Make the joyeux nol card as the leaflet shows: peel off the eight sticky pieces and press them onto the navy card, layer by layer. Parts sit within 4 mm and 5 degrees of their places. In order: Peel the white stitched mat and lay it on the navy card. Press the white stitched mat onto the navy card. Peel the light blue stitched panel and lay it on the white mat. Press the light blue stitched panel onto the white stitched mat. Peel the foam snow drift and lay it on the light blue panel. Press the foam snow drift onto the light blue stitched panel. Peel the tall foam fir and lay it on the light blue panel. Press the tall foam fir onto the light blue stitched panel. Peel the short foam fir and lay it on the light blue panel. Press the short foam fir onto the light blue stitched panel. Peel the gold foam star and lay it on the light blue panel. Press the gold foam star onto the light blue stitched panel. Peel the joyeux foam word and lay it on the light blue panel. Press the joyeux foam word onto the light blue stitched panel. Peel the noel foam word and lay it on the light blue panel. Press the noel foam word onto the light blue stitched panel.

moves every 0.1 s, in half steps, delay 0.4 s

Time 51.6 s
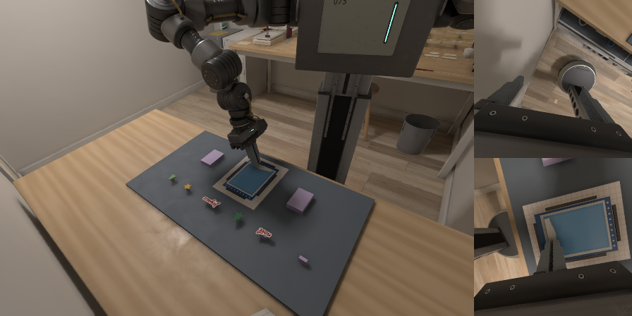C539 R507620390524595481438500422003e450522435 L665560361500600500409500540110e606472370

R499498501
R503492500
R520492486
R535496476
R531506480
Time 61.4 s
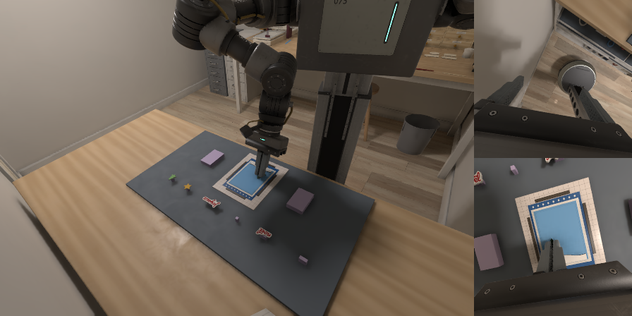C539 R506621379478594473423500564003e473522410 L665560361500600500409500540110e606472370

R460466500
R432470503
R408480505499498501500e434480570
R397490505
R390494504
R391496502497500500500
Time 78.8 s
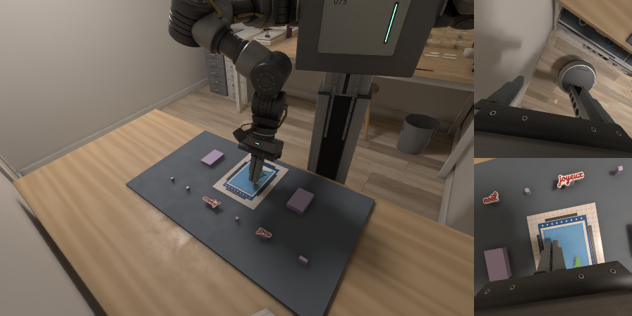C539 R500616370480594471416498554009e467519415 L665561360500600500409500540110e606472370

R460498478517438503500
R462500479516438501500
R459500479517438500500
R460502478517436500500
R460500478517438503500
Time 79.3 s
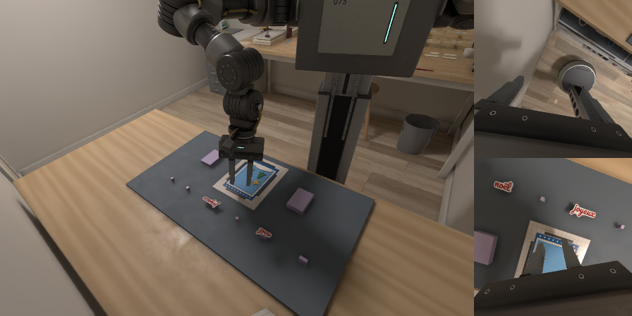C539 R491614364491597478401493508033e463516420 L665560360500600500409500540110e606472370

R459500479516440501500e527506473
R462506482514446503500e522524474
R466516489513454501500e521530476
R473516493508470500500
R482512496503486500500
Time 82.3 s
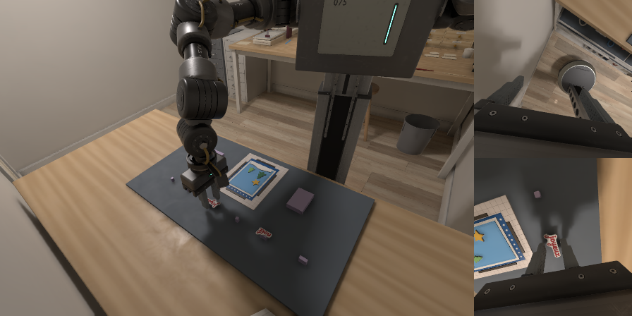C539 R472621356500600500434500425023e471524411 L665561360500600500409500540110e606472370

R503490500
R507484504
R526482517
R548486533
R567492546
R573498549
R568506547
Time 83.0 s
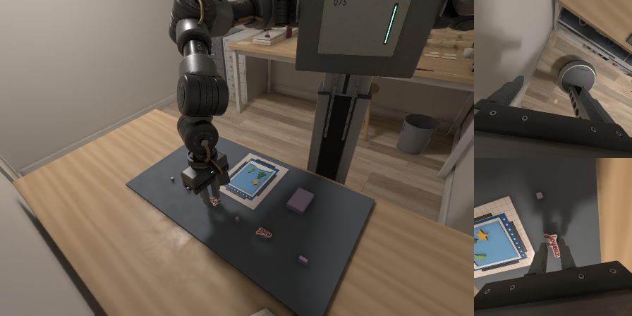C539 R473619356500600500434500425023e470523412 L665561360500600500409500540110e606472370

R557514542
R538516532
R523512520
R510506510
hold
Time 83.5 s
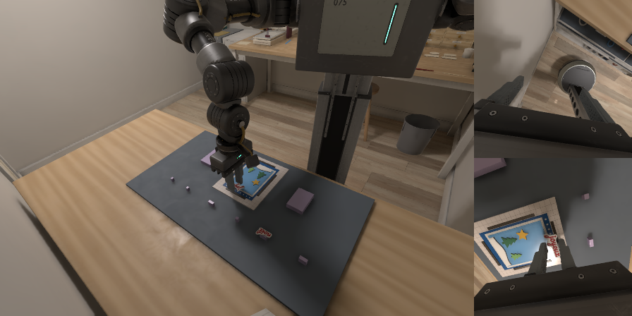C539 R490618368499600500434500425023e466520416 L665560360500600500409500540110e606472370

hold
hold
hold
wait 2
R500504500
R500508500
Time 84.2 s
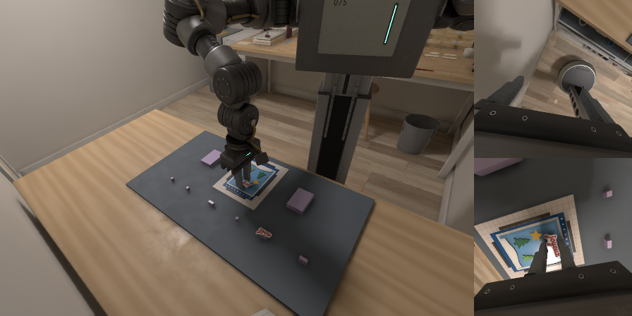C539 R494621372500600500434500425023e465522416 L665561360500600500409500540110e606472370

R500510500
R500508500499500499504
hold
hold
hold
hold
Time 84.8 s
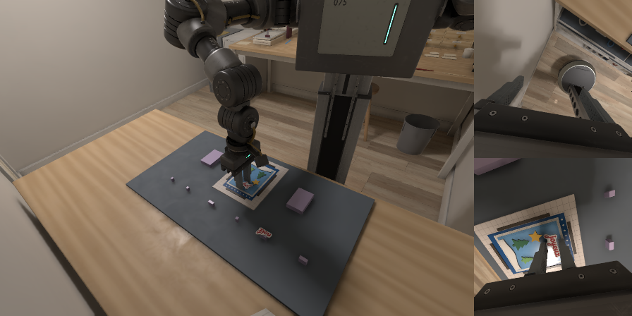C539 R494622372500600500434500425023e465523416 L665561360500600500409500540110e606472370

hold
R500494500
R500488500500500500479
R503488497
R506492497
R508498494
R508500491
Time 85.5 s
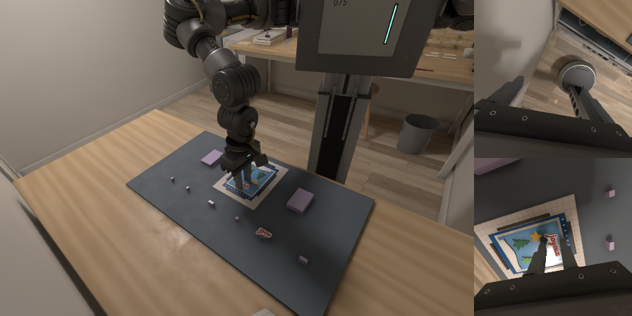C539 R494622372500600500434500425027e465523417 L665561360500600500409500540110e606472370

R507502493
R504504496
R504508499
R501512499
R500510500
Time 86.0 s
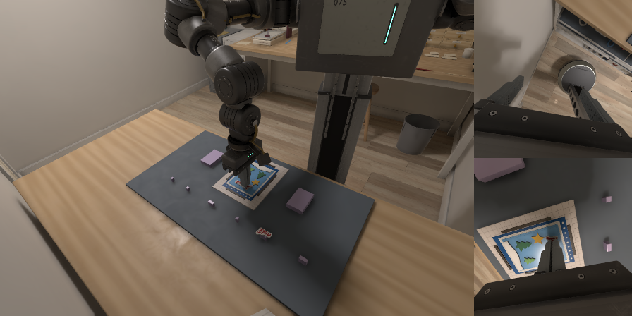C539 R496621370500600500434500425002e466522415 L665561360500600500409500540110e606472370

R499506501
R499500501
R494494503
R479492513
R465494524
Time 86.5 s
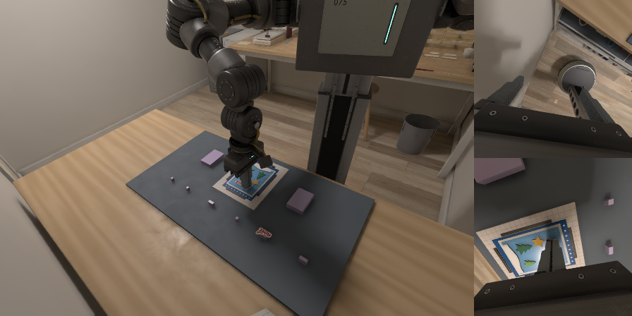C539 R496622370500600500434500425002e467523415 L665560361500600500409500540110e606472370

R473506521
R489514509
hold
hold
hold
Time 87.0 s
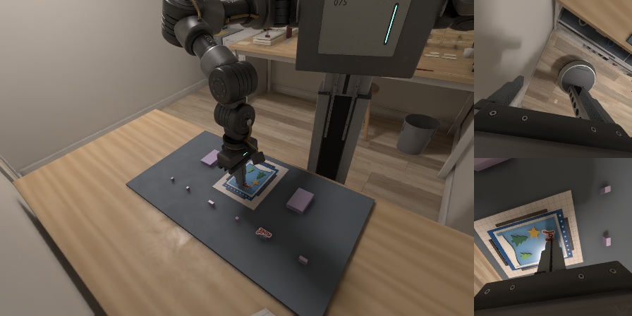C539 R491621373501600500434500425002e463523419 L665560361500600500409500540110e606472370

hold
R500490497499504501500
R501472490499510501540
R508464474494524500540
R515468459490540499540
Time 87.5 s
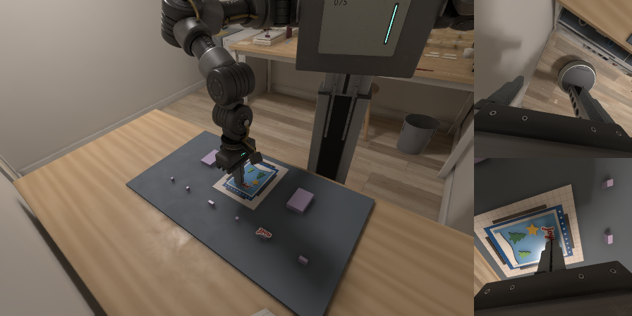C539 R491622374501600500434500425002e463523419 L665560361500600500409500540110e606472370

R518478448484552499537
R518488439483558500500
R519496438484560499500
R522498435484562499500e528512471
R521498436482562499500e534510469
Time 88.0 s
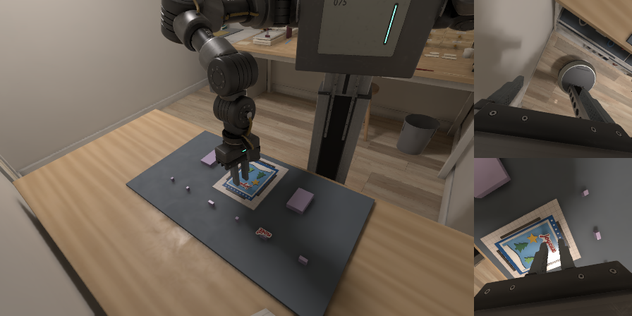C539 R493615367500600494419497442028e464521418 L665560360500600500409500540110e606472370

R521498436482560499500
R518500439483560500500
R516498438483560500500
R519500438482560499500
R518500442484560499500
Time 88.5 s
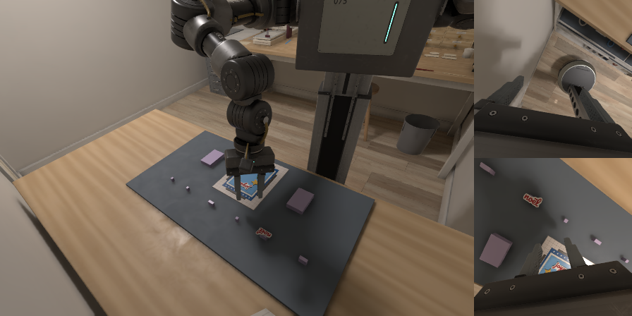C539 R499614349493598480400493499044e472524410 L665561360500600500409500540110e606472370

R516506446484554499500
R515512456487544499500
R510514470492528500500
R507510482496512501500
R503506491499504501500
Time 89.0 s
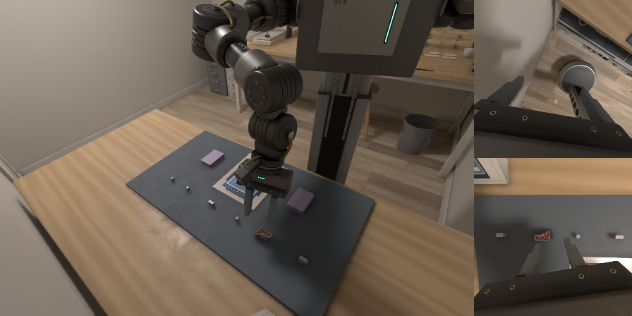C539 R503614334483595473412497548044e483528402 L665560360500600500409500540110e606472370

hold
hold
hold
hold
hold
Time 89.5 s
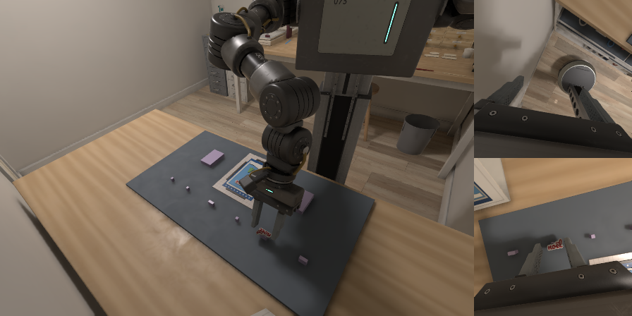C539 R505617328478593472422500563044e493532397 L665560360500600500409500540110e606472370

hold
R499508501
R497516503
R499516504
R501512501
R501510501
R500508500
hold
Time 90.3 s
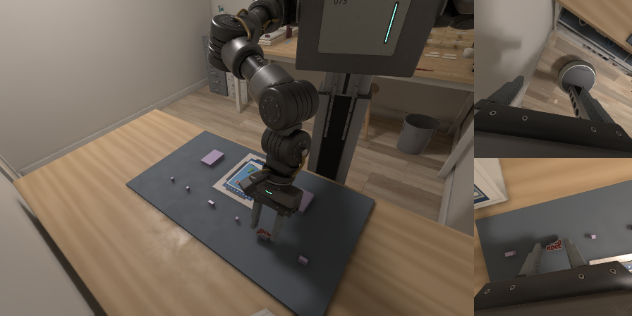C539 R505619329477593472422500563044e492534398 L665561360500600500409500540110e606472370

hold
hold
R501498501500500500487
hold
R500500500
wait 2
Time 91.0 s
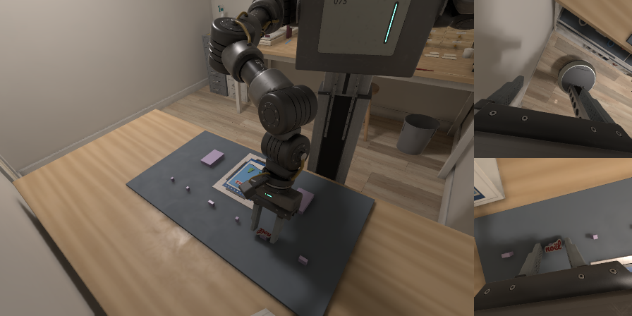C539 R505621329478593472422500563044e493535398 L665561360500600500409500540110e606472370

hold
R500492503
R499484507
R493480533
R489484562
R481490585e428480539
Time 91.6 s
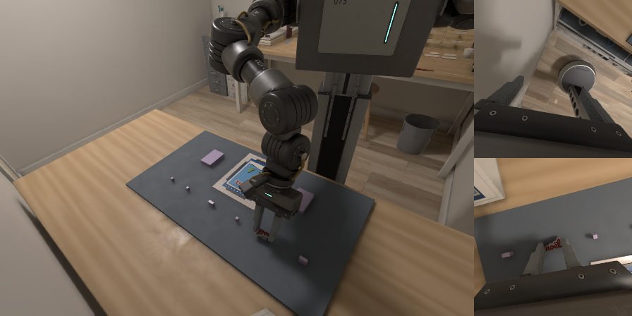C539 R505621329477593472422500563033e493535398 L665560360500600500409500540110e606472370

R480494595e434470539
R481498599e438468543 Le500500500
R483500601e448466539
R481502602e450470543
R481502599e452480543
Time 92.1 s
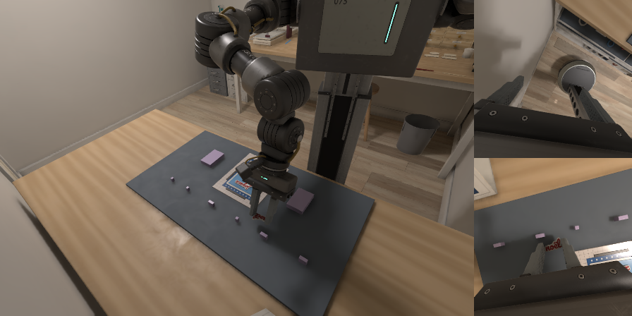C539 R503617340477593472422500562033e482531403 L665561360500600500409500540110e606472370

R484510591
R485516578
R491518555
R495512534
hold
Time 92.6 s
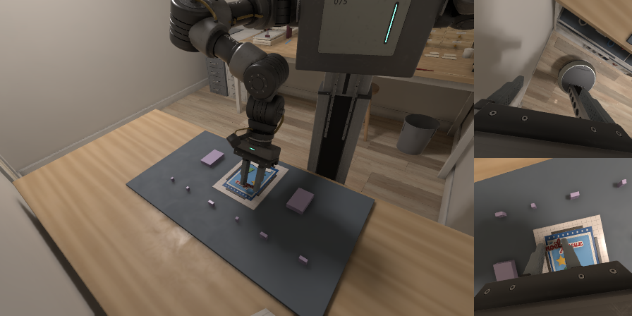C539 R497617368478593471422500562033e466524416 L665560360500600500409500540110e606472370

R500502506
hold
hold
hold
hold
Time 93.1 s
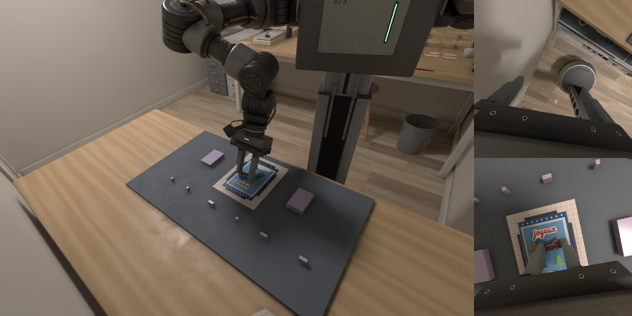C539 R496620379478593472422500563033e462526419 L665561360500600500409500540110e606472370

hold
R500502500500504500500
R500504500500508500500
R501506501500510500500e510498490
R500504503500510500500e511490489 Le501500501
R499504501e511488489
R500506503500502500504e508492491
Re506492494
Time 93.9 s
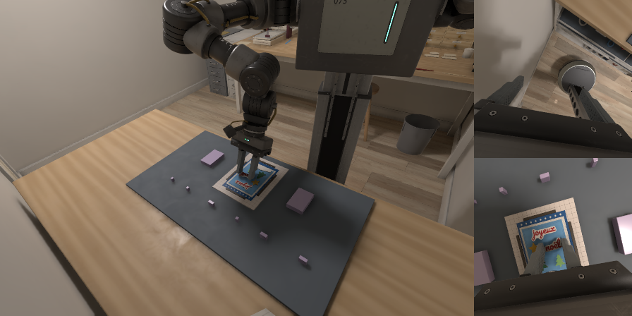C539 R496621379476593473425500566033e464526418 L665560360500600500409500540110e606472369

R500502500
hold
hold
hold
R500494500
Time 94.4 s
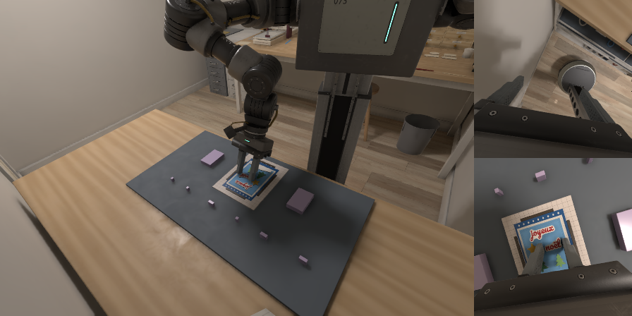C539 R496622379476593474427500568037e465524416 L665561361500600500409500540110e606472370

R500488500500500500469
R499488499
R497492497
R497496497
R496500496
R496502496
R497504497
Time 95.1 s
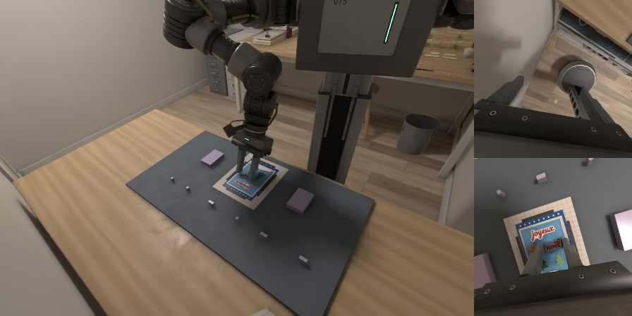C539 R495620379476593474427500568031e465522417 L665561360500600500409500540110e606472370

R499510499
R500514500
hold
hold
hold
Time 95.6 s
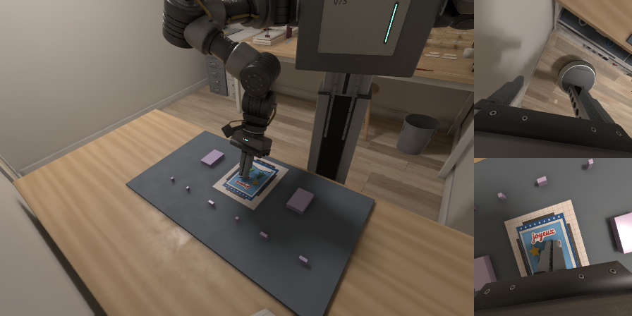C539 R494620378476593474427500568003e465523417 L665560360500600500409500540110e606472370

R501484501500498500500
R503460503500494500540
R504438507499492501540
R509432517499490501540e497440514
R510430521499488501540e502426516
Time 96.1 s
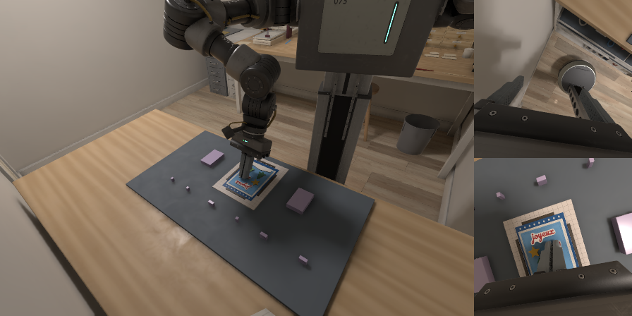C539 R494621378475593474427500568003e465523417 L665561360500600500409500540110e606472370

R512432525499488501540e506422517
R513438527499488501540e504432518
R514446528499488501540
R512456523500490500540
R509468517500492500532
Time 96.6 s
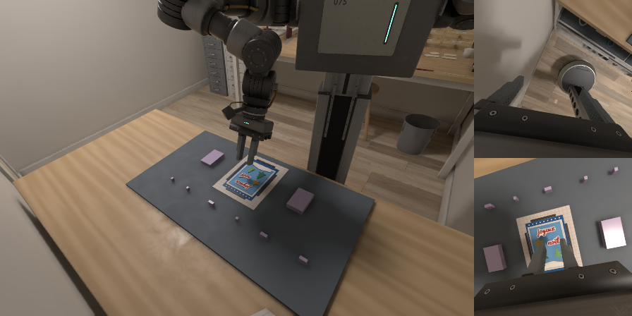C539 R496606381477593471422500562035e464511420 L665560360500600500409500540110e606472370

R503484508
hold
R500500500
hold
hold
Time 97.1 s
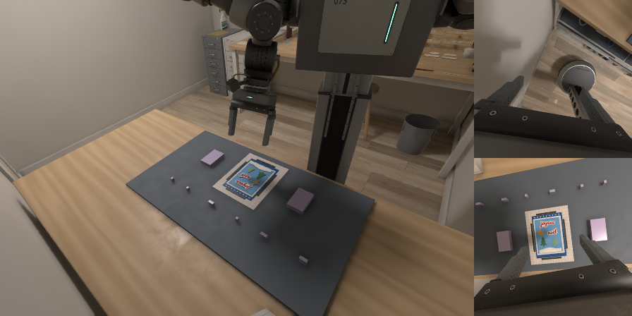C539 R499593388479592467416500554110e464497425 L665560361500600500409500540110e606472370

hold
hold
hold
hold
hold
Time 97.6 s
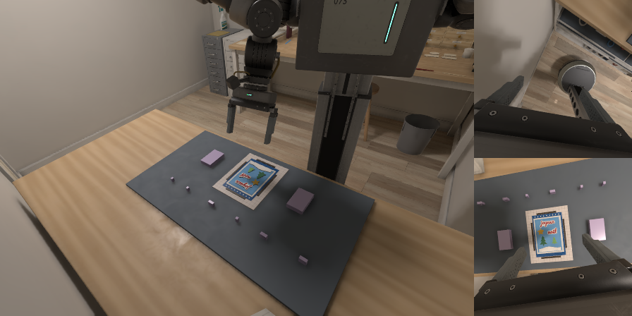C539 R499593388479592467416500554110e464497425 L665561360500600500409500540110e606472370

hold
hold
hold
hold
hold
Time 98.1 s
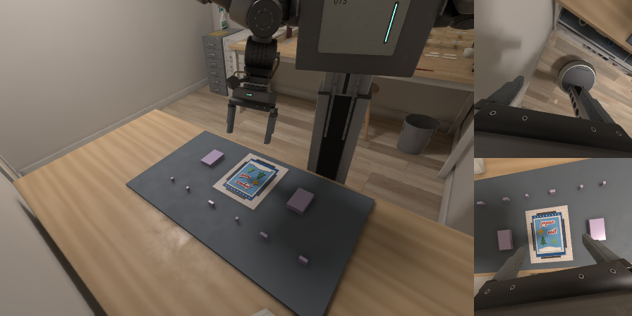C539 R499593388479592467416500554110e464497425 L665561360500600500409500540110e606472370

done
